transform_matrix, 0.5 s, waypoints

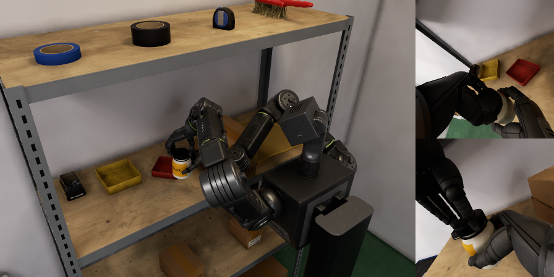R 347 308 155, 24 91 -35, 97 -26 0, 60, tips 13 1 104, 18 74 106, 3 74 106, -11 73 102, -23 75 91. L 346 303 211, 0 -1 -100, -81 -59 1, 48, tips 12 -11 104, 19 -71 105, 4 -72 105, -11 -65 102, -23 -66 92. Camera -482 768 853, 70 -48 -53, -57 -82 0
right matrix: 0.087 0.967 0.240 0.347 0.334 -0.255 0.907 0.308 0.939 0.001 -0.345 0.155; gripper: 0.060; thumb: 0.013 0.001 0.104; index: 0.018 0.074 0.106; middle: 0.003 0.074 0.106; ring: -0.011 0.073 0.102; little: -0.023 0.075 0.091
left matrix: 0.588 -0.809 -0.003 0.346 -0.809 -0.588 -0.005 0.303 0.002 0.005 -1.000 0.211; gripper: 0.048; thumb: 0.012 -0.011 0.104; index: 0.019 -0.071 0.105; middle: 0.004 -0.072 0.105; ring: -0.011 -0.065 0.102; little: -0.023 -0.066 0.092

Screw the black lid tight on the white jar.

right matrix: 0.087 0.967 0.239 0.347 0.334 -0.254 0.908 0.308 0.939 0.001 -0.345 0.155; gripper: 0.043; thumb: 0.015 0.039 0.099; index: 0.017 0.055 0.104; middle: 0.003 0.064 0.104; ring: -0.011 0.070 0.102; little: -0.023 0.071 0.092
left matrix: -0.438 -0.899 -0.003 0.343 -0.899 0.438 0.000 0.305 0.001 0.002 -1.000 0.211; gripper: 0.033; thumb: 0.013 -0.045 0.094; index: 0.017 -0.051 0.102; middle: 0.005 -0.059 0.103; ring: -0.011 -0.060 0.101; little: -0.023 -0.067 0.092
